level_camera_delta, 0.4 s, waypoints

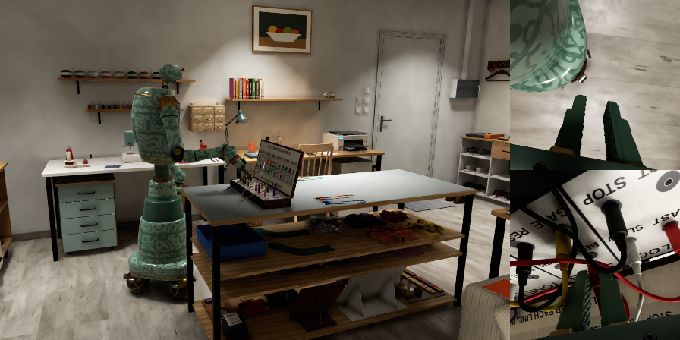R -29 524 2365, 63 77 7, -12 0 99, 11. L -594 850 2930, -18 98 -5, -28 0 96, 20. Base. Camera 1404, 0 20 98, 100 -1 0

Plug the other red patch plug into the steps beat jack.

R499509500500500500490 L500500500
